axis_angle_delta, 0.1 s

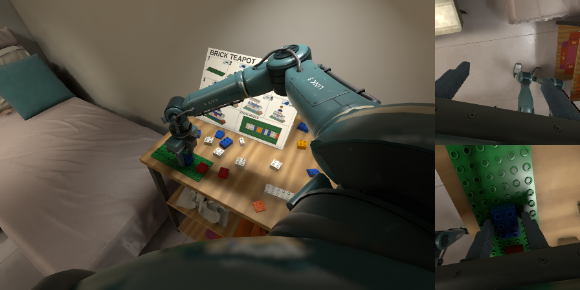R 500 -236 26, 0 0 -100, 34 -94 0, 43. L 452 363 297, 0 0 -100, 0 -100 0, 110. Base. Head -39 46. Camera 92 -51 545, 54 -44 -72, -63 -78 0

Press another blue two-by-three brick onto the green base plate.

right position: -0.6 -0.6 2.2
left position: 0.0 0.0 0.0
head: 0.1 0.0
